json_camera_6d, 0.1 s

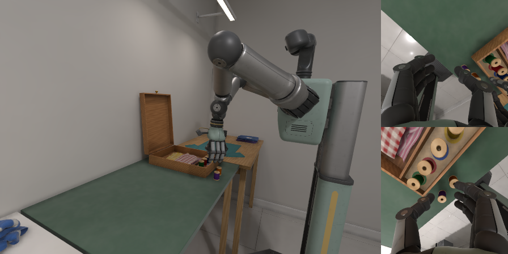R 140 158 1044, -6 99 16, 94 0 35, 40, tips 0 -30 145, 23 28 146, 0 28 146, -23 28 147. L 104 142 866, -10 98 15, -25 -17 95, 40, tips 0 29 145, 23 -27 146, 0 -28 146, -23 -28 147. Base. Camera 437, 5 -99 -16
{"right": {"position": [0.140, 0.158, 1.044], "rotation": [-0.344, -0.172, 0.923, 0.937, -0.001, 0.349], "gripper": 0.040, "thumb": [0.000, -0.030, 0.145], "index": [0.023, 0.028, 0.146], "middle": [0.000, 0.028, 0.146], "ring": [-0.023, 0.028, 0.147]}, "left": {"position": [0.104, 0.142, 0.866], "rotation": [-0.963, -0.056, -0.265, -0.252, -0.173, 0.952], "gripper": 0.040, "thumb": [0.000, 0.029, 0.145], "index": [0.023, -0.027, 0.146], "middle": [0.000, -0.028, 0.146], "ring": [-0.023, -0.028, 0.147]}, "base": [0.000, 0.000, 0.000]}

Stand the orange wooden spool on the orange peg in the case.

{"right": {"position": [0.152, 0.166, 1.047], "rotation": [-0.455, -0.170, 0.874, 0.888, -0.023, 0.458], "gripper": 0.040, "thumb": [0.000, -0.030, 0.145], "index": [0.023, 0.028, 0.146], "middle": [0.000, 0.028, 0.146], "ring": [-0.023, 0.028, 0.146]}, "left": {"position": [0.104, 0.142, 0.866], "rotation": [-0.962, -0.057, -0.265, -0.252, -0.172, 0.952], "gripper": 0.040, "thumb": [0.000, 0.030, 0.145], "index": [0.023, -0.027, 0.146], "middle": [0.000, -0.027, 0.146], "ring": [-0.023, -0.027, 0.146]}, "base": [0.000, 0.000, 0.000]}
